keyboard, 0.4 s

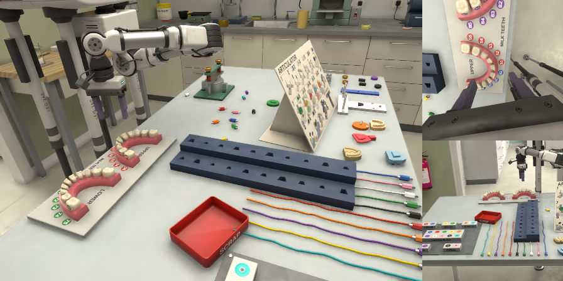R -332 382 818, 1 100 -1, -99 1 13, 69. Base. Camera 531, -3 52 86, 100 5 0

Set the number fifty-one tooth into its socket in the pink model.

> r36 w5
